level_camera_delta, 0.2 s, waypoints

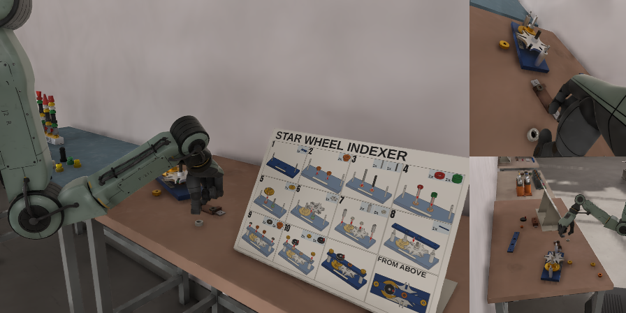R -90 403 916, 0 100 1, 23 -1 97, 18, tips 22 30 129, 23 83 130, 8 52 89, -13 48 79. Base. Camera 442, 0 27 96, 100 1 0

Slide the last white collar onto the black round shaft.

R502512489499496500500t500500500i500500500m500500500r500500500 B500500500
